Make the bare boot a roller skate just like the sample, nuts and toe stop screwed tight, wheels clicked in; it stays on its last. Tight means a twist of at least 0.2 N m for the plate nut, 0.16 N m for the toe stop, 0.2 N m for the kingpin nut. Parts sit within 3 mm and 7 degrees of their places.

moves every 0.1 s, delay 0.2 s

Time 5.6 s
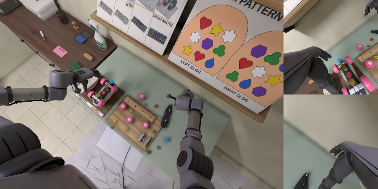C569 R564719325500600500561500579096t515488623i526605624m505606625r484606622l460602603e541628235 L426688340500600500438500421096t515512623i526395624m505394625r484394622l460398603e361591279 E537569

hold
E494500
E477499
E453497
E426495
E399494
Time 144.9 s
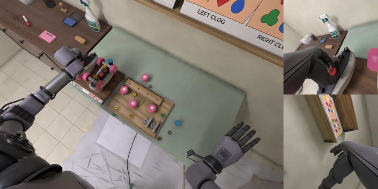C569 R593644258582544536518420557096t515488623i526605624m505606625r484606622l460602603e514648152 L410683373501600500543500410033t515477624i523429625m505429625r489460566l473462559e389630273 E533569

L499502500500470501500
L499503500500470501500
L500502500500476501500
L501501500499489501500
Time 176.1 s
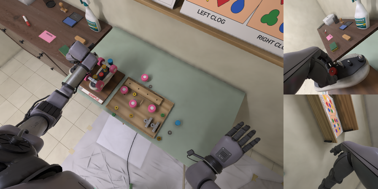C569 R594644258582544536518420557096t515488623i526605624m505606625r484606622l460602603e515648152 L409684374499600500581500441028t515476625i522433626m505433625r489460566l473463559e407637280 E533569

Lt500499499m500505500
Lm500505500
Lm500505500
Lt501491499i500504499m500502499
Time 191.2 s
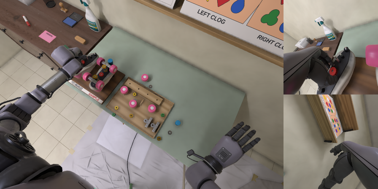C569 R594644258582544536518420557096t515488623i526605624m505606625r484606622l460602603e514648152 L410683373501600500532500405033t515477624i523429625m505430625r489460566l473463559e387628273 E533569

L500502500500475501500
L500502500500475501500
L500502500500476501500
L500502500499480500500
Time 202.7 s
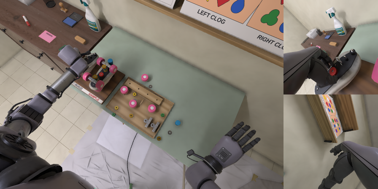C569 R593644258582544536518420557096t515488623i526605624m505606625r484606622l460602603e514648152 L410683374500600500556500417033t515477624i523430625m505429625r489460566l473462559e395634275 E533569

L500502500500480501500
L500501500500489500500
L500500500
hold
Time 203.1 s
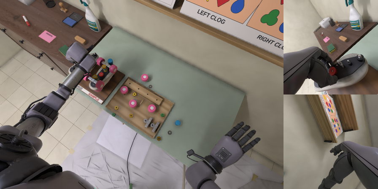C569 R594644259582544536518420557096t515488623i526605624m505606625r484606622l460602603e514648152 L410684374500600500577500436033t515477624i523430625m505429625r489460566l473462559e404637278 E533569

hold
L500500501t500498500i500503500m500503500
L499500501t500495500i500505500m500505500
L499500501i500505500m500505500
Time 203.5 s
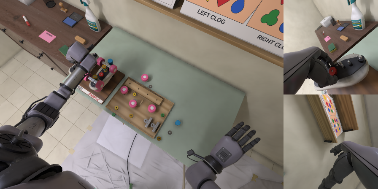C569 R594644258582544536518420557096t515488623i526605624m505606625r484606622l460602603e514648152 L410684374500600500577500436032t515477624i523430625m505430625r489460566l473462559e404637279 E533569

Lt500496500i499505500m500505500
Lt500501500i499505500m500505500
Li499505500m500505500
Li500501500m500505500
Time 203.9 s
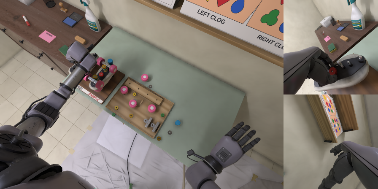C569 R594644258582544536518420557096t515488623i526605624m505606625r484606622l460602603e514648152 L410684374500600500577500436023t515474625i522436626m505436625r489460566l473462559e404637279 E533569

L500500500500501500500m500506500
L500501499500507500500t500492499i500505499m500503499
L501501499500514501500t502479494i499511496m500508495r500499498l500500498
L501501499500517501500t502477493i499512496m500508495r500500497
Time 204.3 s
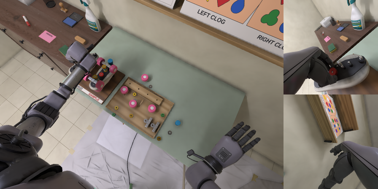C569 R594644259582544536518420557096t515488623i526605624m505606625r484606622l460602603e515648152 L409684374500600500574500433021t515475625i522438626m505440626r489460566l473462559e403636278 E533569

L501501500499518500500t502476493i499512496m500510495l500500497
L500500500500517499500t502475491i499514495m500512494r500500497
L500500500500517499500t502473490i499515494m500513493r500500497l500500498
L500500499500517500500t502471489i499516494m500514493l500500498
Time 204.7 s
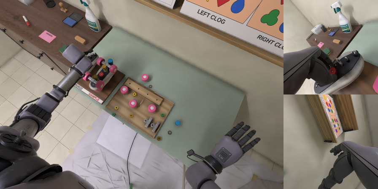C569 R594644259582544536518420557096t515488623i526605624m505606625r484606622l460602603e515648152 L410684374499600500554500416018t516472624i522439625m505440625r489460563l473462556e395634275 E533569

L500500500500517500500t503468487i499518493m500515492r500500497l500500498
L500500499500517500500t503467486m500516492l500499498
L500500499500517499500i498519493r500499497l500499498
L500500500500517499500l500499498
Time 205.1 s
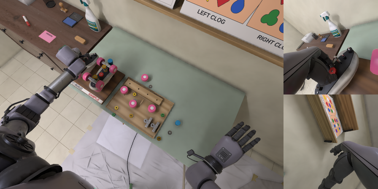C569 R594644258582544536518420557096t515488623i526605624m505606625r484606622l460602603e515648152 L410684374499600500531500405017t515472624i522439625m505440625r489460559l473462554e388629273 E533569

L500500500500517500500
L500500499500517500500r500499499l500499498
L500500499500516500500
L500500500500510500500
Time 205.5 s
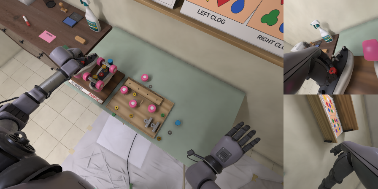C569 R594644258582544536518420557096t515488623i526605624m505606625r484606622l460602603e515648152 L410684374499600500505500400017t515471624i522439626m505440625r488459557l472461552e382623273 E533569

L500500500r500499499
hold
hold
L500500500500498500500t501483495i499510497m500508497
L500499500499497500500t501500500i500501500m500501500r500501501
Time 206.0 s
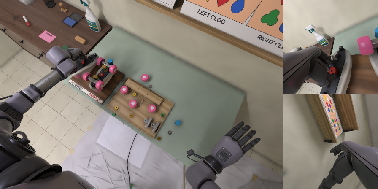C569 R593644258582544536518420557096t515488623i526605624m505606625r484606622l460602603e515648152 L410684374499600500496500400017t515472624i522439626m505440625r488457556l472460551e380621273 E533569

L500499500499498500500t500501500i500499500m500499500
hold
Lt500500499i500499499m500499499
Li500499500
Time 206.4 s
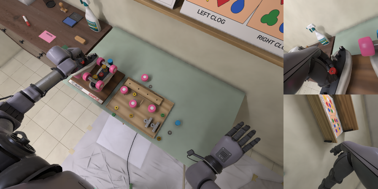C569 R594644258582544536518420557096t515488623i526605624m505606625r484606622l460602603e514648152 L410684374499600500499500400022t515474624i522437626m505438626r488458557l472460551e380622274 E533569

Lt500504500i500495500m500495500
Lt500506501i501491500m500491500r500501504l500501504
Lt500504500r500501505l500501505
Lt500501500i501492500m500496500r500502506l500501505
Lt500498500r500501505l500501504
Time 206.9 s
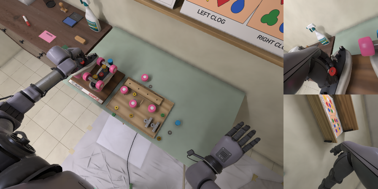C569 R593644258582544536518420557096t515488623i526605624m505606625r484606622l460602603e514648152 L410684374499600499499499400033t515479624i522433625m505430625r488459560l473461554e380622274 E533569

L500499499501499499500i500495500m500501500r500500504l500501504
L500498498501496499500i500501500
L500498499500490500500i500503500
L500498500500485500500r500500501
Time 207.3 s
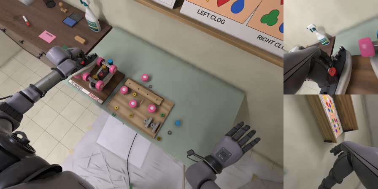C569 R593644258582544536518420557096t515488623i526605624m505606625r484606622l460602603e514648152 L410683373500600500502500400035t515477624i523426625m505429625r489460565l473462559e379621273 E533569

L500499500500480500500i500502500
L500501500500477500500
L500502500500476500500
L500502500499476500500
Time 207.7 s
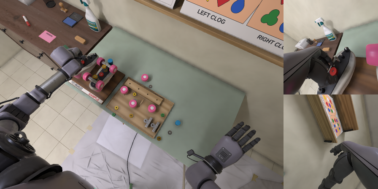C569 R593644258582544536518420557096t515488623i526605624m505606625r484606622l460602603e514648152 L410683373501600501530500405033t515477624i523429625m505430625r489460566l473462559e386627273 E533569

L500502500499476500500
L500502500500476501500
L500502500500476501500
L500502500499478500500
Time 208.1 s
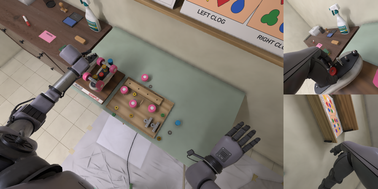C569 R593644258582544536518420557096t515488623i526605624m505606625r484606622l460602603e514648152 L410684373501600501562500422033t515477624i523429625m505430625r489460566l473462559e397634275 E533569

L500501501499488500500
L500501500500497501500
L500501499
hold
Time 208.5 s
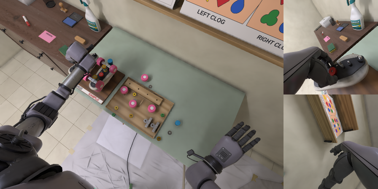C569 R593644258582544536518420557096t515488623i526605624m505606625r484606622l460602603e514648152 L409684373501600500577500436033t515477624i523429625m505430625r489460566l473462559e404637278 E533569

Lt500498500i500502500m500502500
L500500501t500495500i500505500m500505500
L500500501
Lt500501500i500505500m500505500
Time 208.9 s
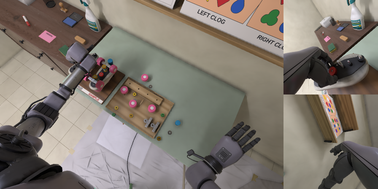C569 R593644258582544536518420557096t515488623i526605624m505606625r484606622l460602603e514648152 L410684373500600500577500436030t515476624i522431625m505432625r489460566l473462559e404637278 E533569

Lt500501500i500500499m500505500
Li500499500m500505500
L500500500m500505500
Lt500496499i500501500m500501499
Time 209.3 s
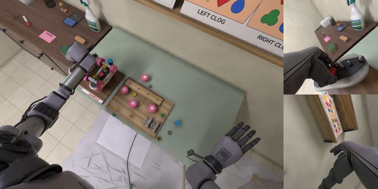C569 R594644258582544536518420557096t515488623i526605624m505606625r484606622l460602603e515648152 L410684374500600500577500436026t515476625i522433625m505437625r489460566l473462559e404637278 E533569

L500500500500502500500t501484496i499508498m500506497r500500498l500500499
L501500500500508500500t503472491i499513496m500511494r500500497l500500497
L500499500500515500500t503472490i499512496m500513494
L500499500500517500500t502478493r500500497
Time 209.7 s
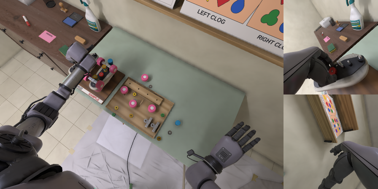C569 R594644258582544536518420557096t515488623i526605624m505606625r484606622l460602603e515648152 L410684374500600500573500432019t515471624i522436624m505439625r489460564l473462558e403637278 E533569

L500499501500517500500t502476492i499511497m500514494r500500497l500500498
L500499501500518500500t502475491m500515494l500500498
L500499500500517500500t501478493i499509498m500512495r500500497l500500498
L500499500500517500500t502475491i499510497m500514494l500499498
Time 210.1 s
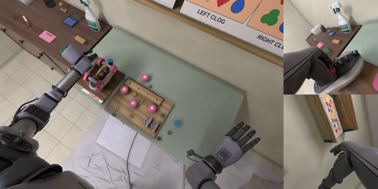C569 R594644258582544536518420557096t515488623i526605624m505606625r484606622l460602603e515648152 L410684374500600500553500415018t516471624i522437624m505439625r489460561l473462555e395633275 E533569

L500499500500517499500t502472489i499512495m500515492r500499497l500499498
L500499500500517499500t502475491i499511496m500514493l500499498
L500499500500517500500t501478492i499510497m500513494r500499498l500499498
L500499500500517500500t502474490i499511496m500515492r500499498
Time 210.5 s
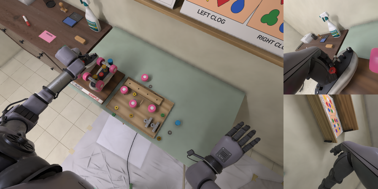C569 R593644258582544536518420557096t515488623i526605624m505606625r484606622l460602603e515648152 L410684374500600500529500404018t516471624i522437624m505439625r488459558l473461553e387628273 E533569

L500499500500518499500t502473489i499512496l500499499
L500499500500517499500t502474490m500515493r500499499
L500499500500515500500t502473490
L500499500500508500500t501477491i499511496m500514493r500499500
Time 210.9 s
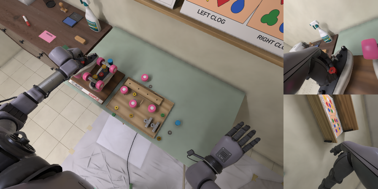C569 R593644258582544536518420557096t515488623i526605624m505606625r484606622l460602603e515648152 L410684373500600500503500400018t516470624i522437625m505439625r488458556l472460551e381622273 E533569

L500499500t501479493i499509497m500513494
hold
hold
L500499500500498500500t500486496i500506498m500509496
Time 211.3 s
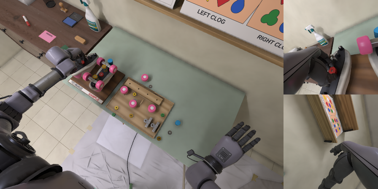C569 R594644258582544536518420557096t515488623i526605624m505606625r484606622l460602603e515648152 L410684373500600500495500400018t515470624i522437625m505439625r488457556l472460551e379621274 E533569

L500499500500497500500t500497499i500501499m500502499
L500499500500498500500t501500500i500499500m500499500
Lt500501500
Li500499500m500499500
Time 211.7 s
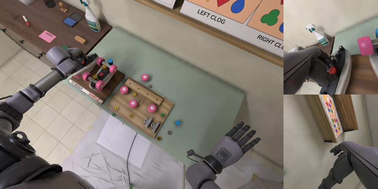C569 R594644258582544536518420557096t515488623i526605624m505606625r484606622l460602603e514648152 L410684373500600500498500400021t515472624i522435624m505437626r488457556l472460551e380621273 E533569

Lt500501500
Lt500503500i500497500m500496500
Lt500505499i501495500m500492499r500502504l500501503
Lt500503500r500503506l501502505
L500499500i500497501m500496500r500503507l501502506
L500499499500499500500i500500501r500501506
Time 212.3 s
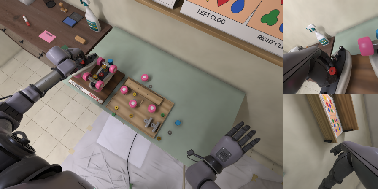C569 R594644258582544536518420557096t515488623i526605624m505606625r484606622l460602603e514648152 L410684373500600500499500400030t515476624i522431625m505431625r488458558l472461553e380621273 E533569

L500498499500496500500m500501500r500500504l500500503
L500498499500490500500m500501500l500500502
L500498500500485500500r500500501
L500499500500480500500r500500501
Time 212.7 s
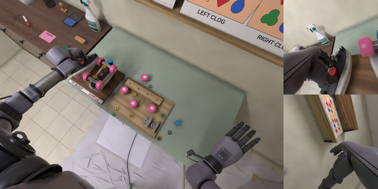C569 R593644258582544536518420557096t515488623i526605624m505606625r484606622l460602603e514648152 L410683373500600500503500400033t515477624i523430626m505429625r489460565l473462558e380622273 E533569

L500501501500477500500
L500502501500476500500
L501502500500476500500
L500502500500475501500
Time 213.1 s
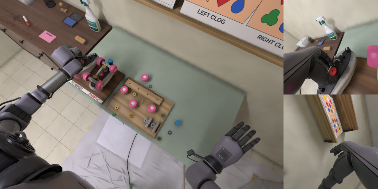C569 R594644258582544536518420557096t515488623i526605624m505606625r484606622l460602603e514648152 L410683373501600500534500406032t515477624i523430626m505430625r489460566l473462559e388629274 E533569

L500502500499476501500
L500502500499476500500
L500502500500478500500
L500501500500488501500
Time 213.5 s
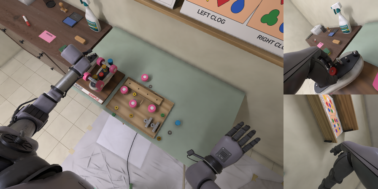C569 R593644258582544536518420557096t515488623i526605624m505606625r484606622l460602603e514648152 L410684373501600500566499425032t515477624i523430626m505430625r489460566l473462559e400636277 E533569

hold
hold
hold
L500500501t500498500i500503500m500502500
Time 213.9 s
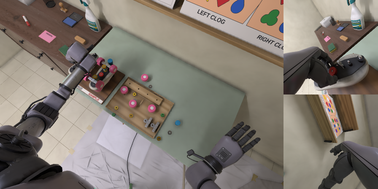C569 R593644258582544536518420557096t515488623i526605624m505606625r484606622l460602603e514648152 L409684373500600500577500436032t515477624i523430626m505430625r489460566l473462559e404637278 E533569

Lt500496500i499506500m500505500
L499500501t500496500m500505500
Lt500496500i499506500m500505500
Lt500501500i499506500m500505500
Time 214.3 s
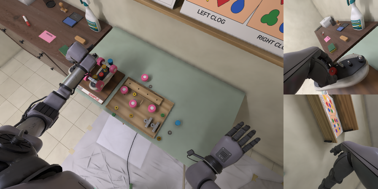C569 R594644258582544536518420557096t515488623i526605624m505606625r484606622l460602603e514648152 L409684374500600500577500436025t515474624i522435626m505434625r489460566l473462559e404637278 E533569

Li499506500m500505500
Li500501499m500505500
L500501500500501500500m500505500
L501501499500507500500m500505500
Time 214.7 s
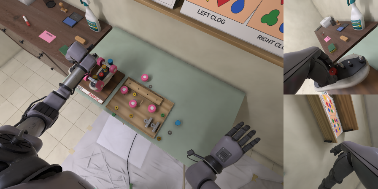C569 R593644259582544536518420557096t515488623i526605624m505606625r484606622l460602603e514648152 L409684374500600500577500436022t515476624i522438626m505439625r489460566l473462559e404637278 E533569

L501500499500514500500t501488498i499509498m500505498r500500499
L501500499500517499500t501479494i499514496m500508495r500500497l500500497
L501501500500517499500t501481495i499513497
L501501500500517500500t501479493i499514495m500509495r500500497
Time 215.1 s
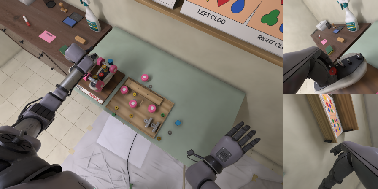C569 R593644258582544536518420557096t515488623i526605624m505606625r484606622l460602603e515648152 L409684374500600500564500424019t516474624i522439626m505441625r489460565l473462558e399635276 E533569

L501500499500517500500t502476493i499516495m500510495r500500497l500500498
L501500499500517499500t503474491i499517494m500511494l500500498
L500500499500517499500t503473490i499518493m500512493r500500497l500500498
L501500499500518500500t504469488i498519492m500514493r500499497l500499498
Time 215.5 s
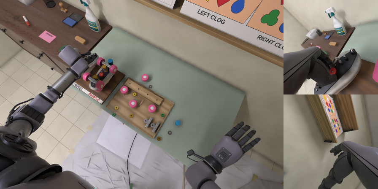C569 R593644258582544536518420557096t515488623i526605624m505606625r484606622l460602603e515648152 L409684374500600500543500410018t515473624i522439626m505441625r489460561l473462555e391631274 E533569

L501500499500517500500t504467487i498521492m500515492l500499498
L501500499500517500500r500499498l500499498
L500500499500517499500r500499498l500499498
L500500499499517499500i498521491m500516492
